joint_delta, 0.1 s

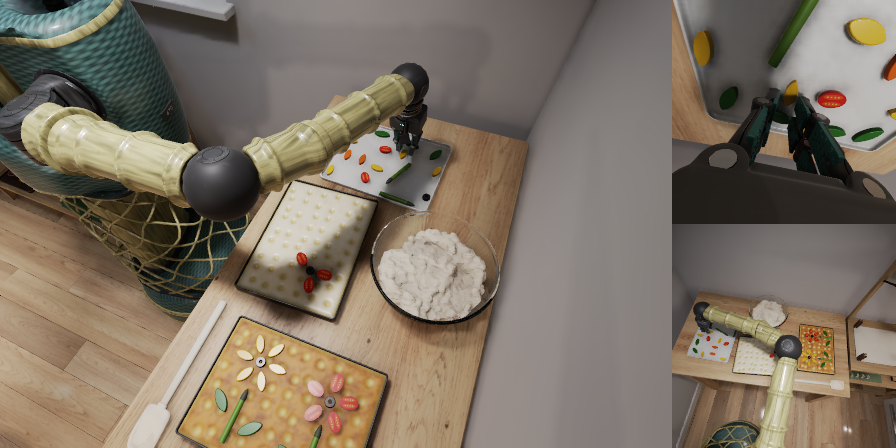R joints 102 20 74 85 -75 -65 -12, 829 95 41, 8 23 -97, -96 28 -1, 23. Torso joints 565. Camera 836 -698 802, -15 54 -83, 98 22 -4

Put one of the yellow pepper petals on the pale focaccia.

R492503497503496518495500
